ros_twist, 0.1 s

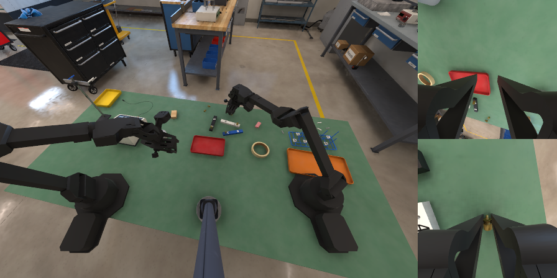R 566 -142 863, 14 3 -99, 88 -47 11, 10. L 212 155 996, 15 -32 -94, 29 92 -26, 30. Head 0 55. Camera -88 0 1508, 57 0 -82, 0 -100 0

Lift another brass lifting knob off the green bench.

right_twist: {linear: {x: -0.012, y: 0.002, z: 0.092}, angular: {x: 0.03, y: 0.00, z: 0.10}}
right_gripper: {position: 0.000}
left_twist: {linear: {x: 0.026, y: -0.056, z: 0.006}, angular: {x: -0.02, y: 0.28, z: 0.13}}
left_gripper: {position: 0.030}
head: {pan: 0.00, tilt: 0.00}
